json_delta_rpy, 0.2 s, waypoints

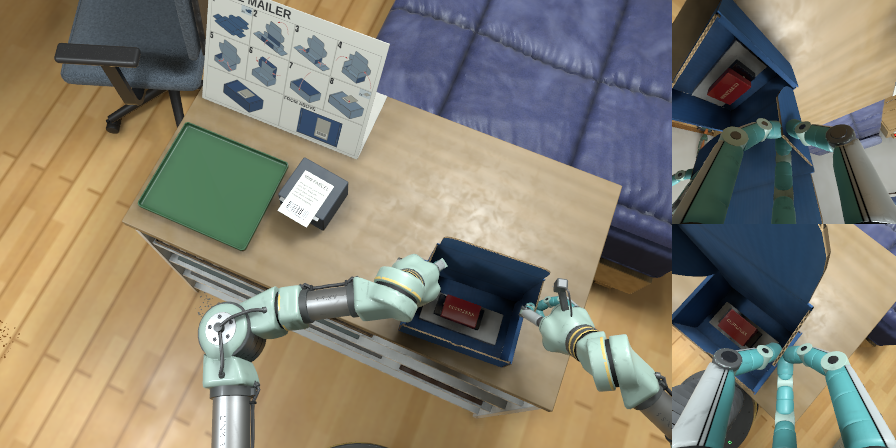R 567 -217 920, 48 26 -84, 5 -96 -27, 1, tips 0 -11 145, 5 5 143, -6 5 143. L 599 0 920, 44 -27 -86, 37 92 -10, 0, tips 0 11 144, 6 -4 143, -5 -4 143. Base. Camera 267 112 2052, 33 7 -94, 19 -98 0

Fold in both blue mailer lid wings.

{"right": {"position": {"x": -23.4, "y": 15.9, "z": -20.0}, "rotation": {"roll": 0.4, "pitch": -1.6, "yaw": -5.0}, "grip": 0.00, "thumb": {"thumb_x": 0.0, "thumb_y": 9.7, "thumb_z": -5.4}, "index": {"index_x": -11.1, "index_y": -8.9, "index_z": -7.6}, "middle": {"middle_x": 10.9, "middle_y": -7.8, "middle_z": -8.0}}, "left": {"position": {"x": -24.6, "y": -4.7, "z": -20.0}, "rotation": {"roll": 2.1, "pitch": -8.1, "yaw": 1.9}, "thumb": {"thumb_x": 0.0, "thumb_y": -10.0, "thumb_z": -5.0}, "index": {"index_x": -11.5, "index_y": 6.9, "index_z": -8.1}, "middle": {"middle_x": 10.7, "middle_y": 7.1, "middle_z": -7.2}}, "base": {"forward": 0.0, "left": -0.2, "turn_left": 0.0}}
